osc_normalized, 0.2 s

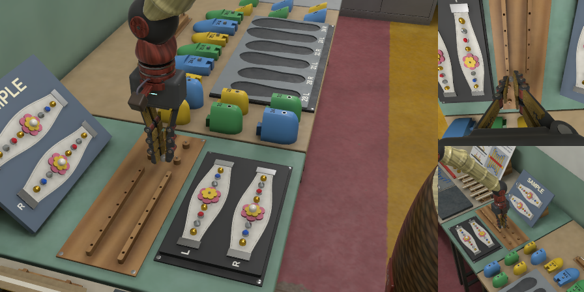R 641 -160 68, 2 0 -100, 100 -5 2, 11. Camera 362 523 651, 19 -77 -62, -97 -23 0

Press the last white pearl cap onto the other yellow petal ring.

[-0.233, 0.108, 0.000, 0.000, 0.000, 0.000, 1.00]
